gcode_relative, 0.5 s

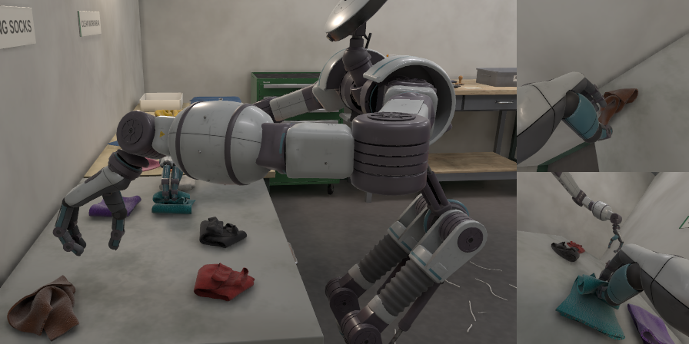R 677 -153 849, 4 59 -80, 5 80 59, 2, tips 22 49 152, 30 72 155, 6 71 154. L 798 406 962, -1 0 -100, -100 -1 1, 45, tips 21 -25 153, 30 -90 155, 5 -90 154. Base. Camera 586 1332 1394, -12 -95 -30, -99 12 1

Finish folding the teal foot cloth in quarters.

T1 G91 G1 X-0.5 Y-9.7 Z-4.2 A-9.6 B1.0 C-0.1 S20.1
T1 M100 (thumb) -0.5 -7.2 0.5
T1 M100 (index) 0.5 5.3 0.3
T1 M100 (middle) -0.1 4.6 1.0
T2 G91 G1 X0.0 Y0.0 Z0.0 A0.0 B0.0 C0.0 S45.1
